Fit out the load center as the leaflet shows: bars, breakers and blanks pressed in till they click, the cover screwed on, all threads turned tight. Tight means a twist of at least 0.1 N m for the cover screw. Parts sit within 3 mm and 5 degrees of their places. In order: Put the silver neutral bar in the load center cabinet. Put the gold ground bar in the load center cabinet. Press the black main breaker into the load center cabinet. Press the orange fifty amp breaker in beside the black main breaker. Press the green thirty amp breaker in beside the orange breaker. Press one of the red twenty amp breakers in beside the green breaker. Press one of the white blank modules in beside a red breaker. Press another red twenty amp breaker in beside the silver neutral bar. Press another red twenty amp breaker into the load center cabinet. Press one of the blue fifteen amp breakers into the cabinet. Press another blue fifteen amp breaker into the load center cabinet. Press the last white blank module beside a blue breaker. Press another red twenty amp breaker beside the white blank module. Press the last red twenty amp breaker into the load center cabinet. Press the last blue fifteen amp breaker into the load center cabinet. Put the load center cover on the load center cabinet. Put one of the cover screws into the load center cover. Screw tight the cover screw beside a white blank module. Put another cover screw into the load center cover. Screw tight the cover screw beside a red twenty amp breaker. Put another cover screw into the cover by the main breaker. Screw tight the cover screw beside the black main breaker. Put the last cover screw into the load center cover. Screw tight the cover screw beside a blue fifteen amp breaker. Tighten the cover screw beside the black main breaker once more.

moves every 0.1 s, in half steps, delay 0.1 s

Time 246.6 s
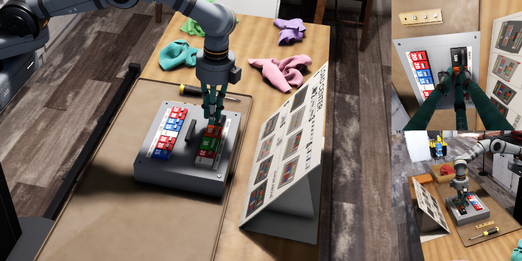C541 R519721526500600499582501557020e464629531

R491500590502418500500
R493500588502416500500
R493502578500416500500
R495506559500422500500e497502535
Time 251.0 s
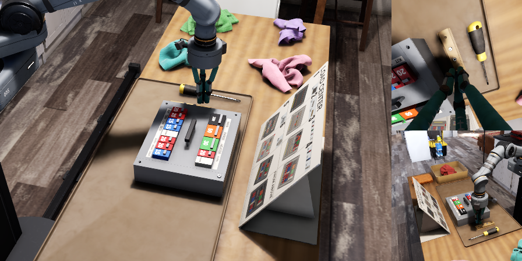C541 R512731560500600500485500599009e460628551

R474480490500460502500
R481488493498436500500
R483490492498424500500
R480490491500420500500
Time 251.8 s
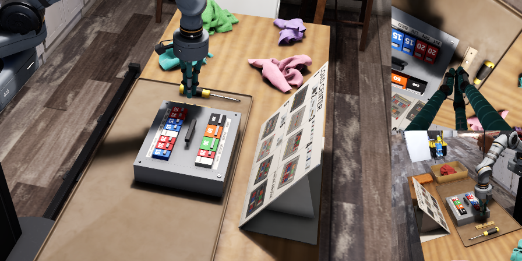C541 R503725556500600501414500551009e455618548

R470498488500418502500
R468498487500418502500
R468498487500420500500
R466498487500420500500
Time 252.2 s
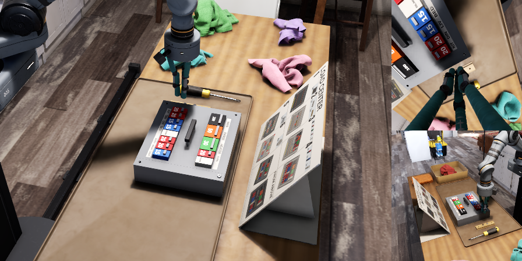C541 R496725553500600500400500492009e453612546

R468500487500426502500
R472500488500436502500
R478500491500446500500
R483500492498458500500
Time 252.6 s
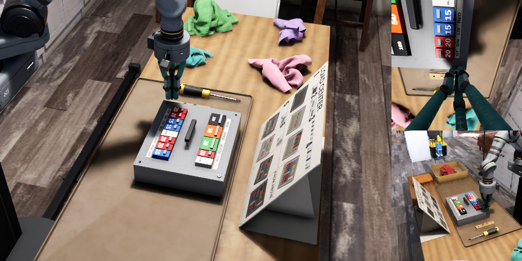C541 R489725550500600501420500441009e450607544

R487500496498472500500
R491500497500484500500
R496500499500492500500
hold
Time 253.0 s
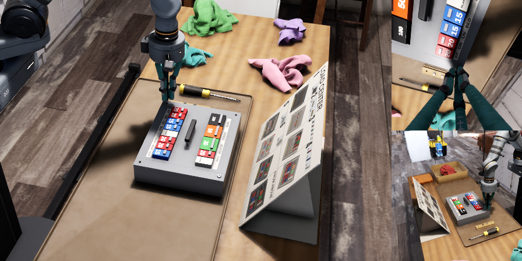C541 R486725549500600500436500423009e449606543

hold
hold
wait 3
R498504500
R498508500
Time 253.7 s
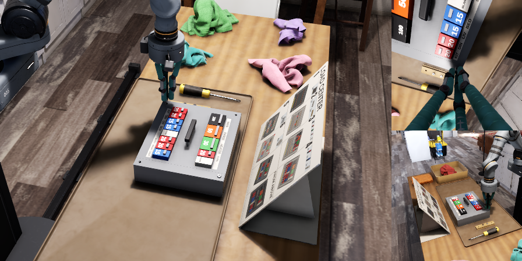C541 R486724549500600500436500423009e449606543

R498510500
R500508500
R500504500
R500502500502500500500
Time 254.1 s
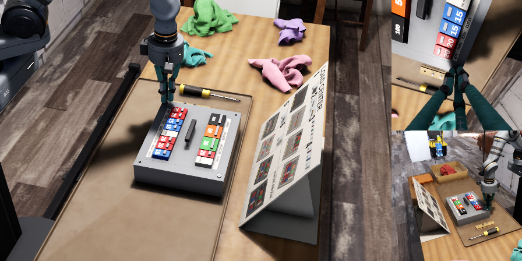C541 R486726549500600500436500423009e450607543

hold
hold
hold
hold
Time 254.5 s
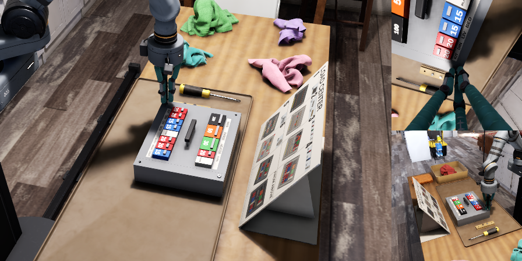C541 R486727549500600501436500423009e450607543

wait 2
R500500500498500500500
R500504500
R500506500
R500508500
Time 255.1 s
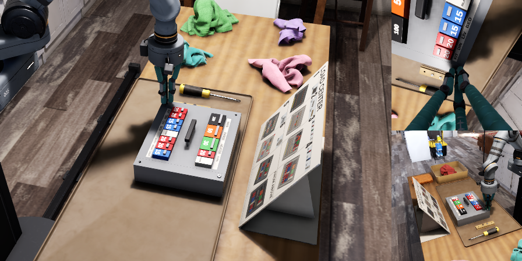C541 R486727549500600500436500423009e450607543

R500508500
R500508500
R498508500
R498506500
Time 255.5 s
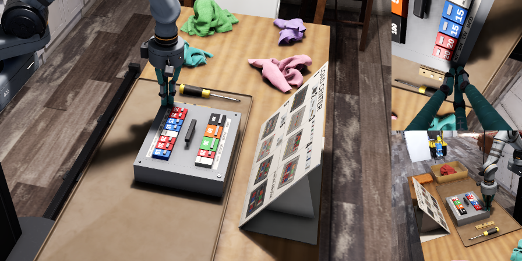C541 R486729549500600500436500423009e451608544

R498500500
hold
hold
hold
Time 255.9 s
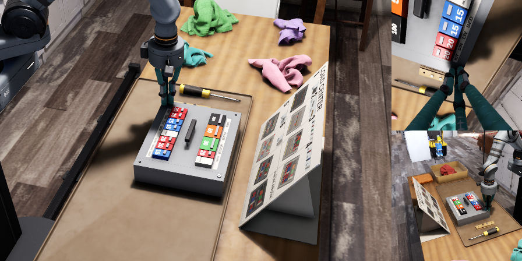C541 R486729549500600500436500423009e451608543

hold
hold
R498502500500516500500
R498504500500536500500
R498504500500570500500
